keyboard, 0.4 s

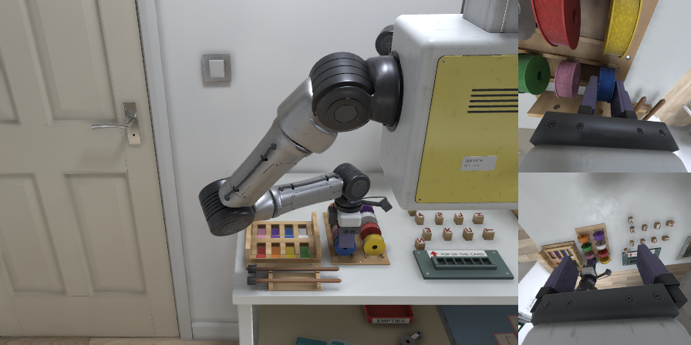R 337 496 1272, 0 100 0, 100 0 -1, 94. L 213 772 1024, 0 100 0, -2 0 -100, 23. Base. Camera 824, -1 49 87, 100 1 0

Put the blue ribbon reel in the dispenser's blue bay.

L> x12
